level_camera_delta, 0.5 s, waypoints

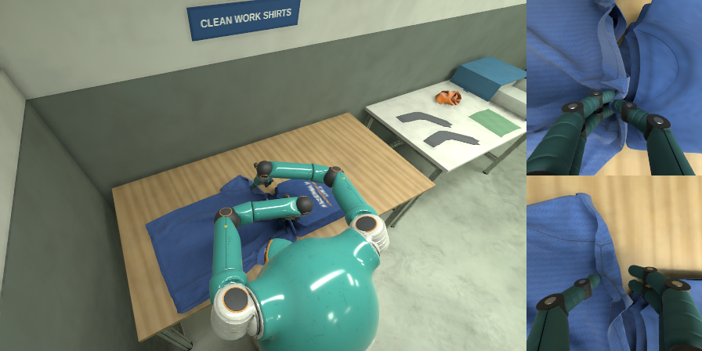R 31 1012 788, -4 94 34, 86 -14 49, 40, tips 0 -29 145, 12 28 146, -12 28 146. L 147 1015 610, -19 92 34, 90 3 43, 0, tips 0 7 145, 12 -6 148, -12 -6 148. Base. Camera 1099, 3 76 65, 100 -4 0

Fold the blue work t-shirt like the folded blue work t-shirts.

R492514490498504495499t500501500i500500500m500500500 L500498498501499514500t500472482i500524486m500526485 B500500500
